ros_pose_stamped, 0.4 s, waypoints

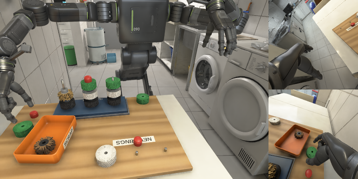R 542 -532 97, 8 33 -94, 97 -23 0, 47, tips 15 4 124, 15 89 125, 6 44 68, -10 41 60, -22 40 54. L 481 183 259, 0 0 -100, -100 0 0, 96, tips 15 12 123, 21 -106 124, 4 -106 125, -13 -107 122, -28 -104 102. Base. Camera 1025 -252 421, -85 18 -49, 20 98 1
right_pose: {position: {x: 0.5418, y: -0.5319, z: 0.0974}, orientation: {x: -0.773, y: -0.611, z: -0.137, w: 0.105}}
right_gripper: {position: 0.0473}
right_thumb: {thumb_x: 0.0149, thumb_y: 0.0042, thumb_z: 0.1241}
right_index: {index_x: 0.0148, index_y: 0.0888, index_z: 0.1252}
right_middle: {middle_x: 0.0065, middle_y: 0.0441, middle_z: 0.0681}
right_ring: {ring_x: -0.0098, ring_y: 0.0410, ring_z: 0.0603}
right_little: {little_x: -0.0220, little_y: 0.0405, little_z: 0.0541}
left_pose: {position: {x: 0.4814, y: 0.1833, z: 0.2592}, orientation: {x: -0.707, y: 0.707, z: 0.001, w: 0.000}}
left_gripper: {position: 0.0960}
left_thumb: {thumb_x: 0.0151, thumb_y: 0.0120, thumb_z: 0.1231}
left_index: {index_x: 0.0211, index_y: -0.1057, index_z: 0.1242}
left_middle: {middle_x: 0.0040, middle_y: -0.1062, middle_z: 0.1253}
left_ring: {ring_x: -0.0125, ring_y: -0.1069, ring_z: 0.1215}
left_little: {little_x: -0.0281, little_y: -0.1044, little_z: 0.1022}
base: {forward: 0.0000, left: 0.0000, turn_left: 0.000}

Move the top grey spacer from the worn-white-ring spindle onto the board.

right_pose: {position: {x: 0.4593, y: -0.4183, z: 0.1851}, orientation: {x: -0.772, y: -0.611, z: -0.137, w: 0.107}}
right_gripper: {position: 0.0480}
right_thumb: {thumb_x: 0.0149, thumb_y: 0.0035, thumb_z: 0.1241}
right_index: {index_x: 0.0149, index_y: 0.0893, index_z: 0.1252}
right_middle: {middle_x: 0.0065, middle_y: 0.0441, middle_z: 0.0731}
right_ring: {ring_x: -0.0097, ring_y: 0.0406, ring_z: 0.0656}
right_little: {little_x: -0.0205, little_y: 0.0389, little_z: 0.0589}
left_pose: {position: {x: 0.4806, y: 0.1832, z: 0.2594}, orientation: {x: -0.707, y: 0.707, z: 0.001, w: 0.000}}
